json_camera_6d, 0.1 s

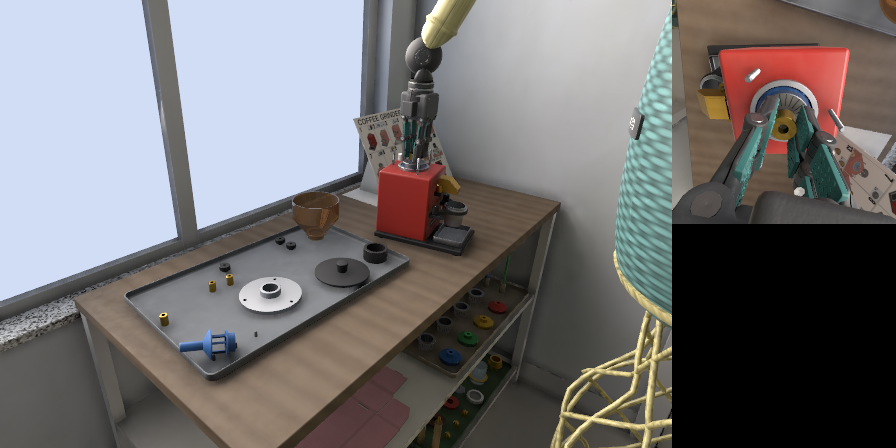R 205 -190 1163, -2 91 41, -69 -31 65, 22. Base. Camera 1327, 1 -91 -42
{"arm": {"position": [0.205, -0.190, 1.163], "rotation": [-0.722, 0.271, -0.636, -0.691, -0.308, 0.654], "gripper": 0.022}, "base": [0.000, 0.000, 0.000]}

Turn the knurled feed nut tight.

{"arm": {"position": [0.205, -0.191, 1.163], "rotation": [-0.968, 0.103, -0.229, -0.251, -0.405, 0.879], "gripper": 0.014}, "base": [0.000, 0.000, 0.000]}
